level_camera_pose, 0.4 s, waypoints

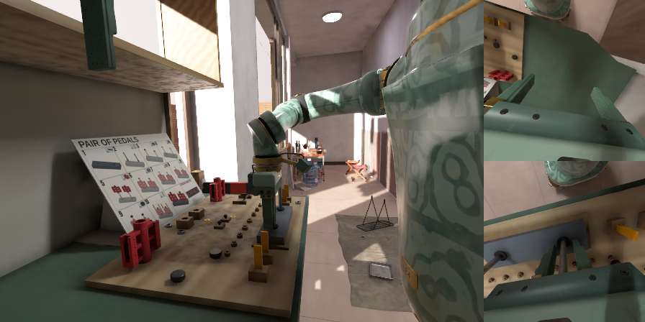R 55 222 585, 0 100 -1, -27 -1 -96, 32. L -126 -63 163, 0 100 0, -24 0 -97, 110. Base. Camera 1078, -1 13 99, 100 5 0
R514555396500600499473499404032 L468484291500600500476500403110 B500500500

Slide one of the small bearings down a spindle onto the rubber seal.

R511543401500600500473500404032
